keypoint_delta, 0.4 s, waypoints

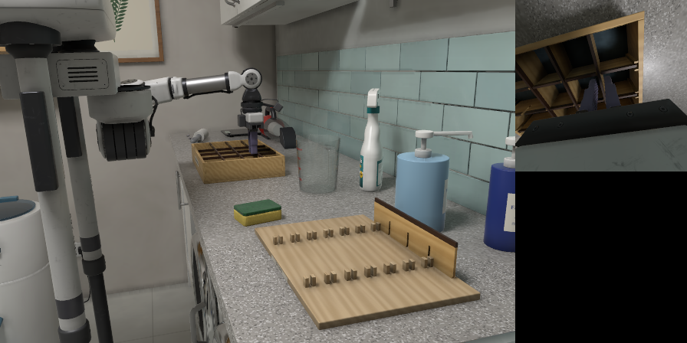R -23 259 1327, -1 100 0, 24 1 -97, 14. Base. Camera 1248, -1 24 97, 100 3 0

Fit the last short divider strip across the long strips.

R527430442504501499497500498 B500500500
